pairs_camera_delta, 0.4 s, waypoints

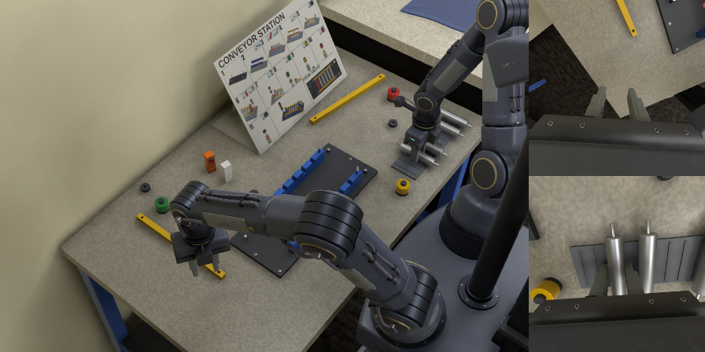R 425 -63 1879, 3 64 77, 64 -61 48, 24. L -126 195 1440, 3 64 77, 96 -23 15, 34. Base. Camera 1447, -3 -63 -77

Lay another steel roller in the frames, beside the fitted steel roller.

R: position x=-11 y=-52 z=-70 rotation rx=+0.1 ry=-0.1 rz=+0.0 grip=-24 | L: position x=+0 y=+0 z=+0 | base forward=+0 left=+0 turn_left=+0.0
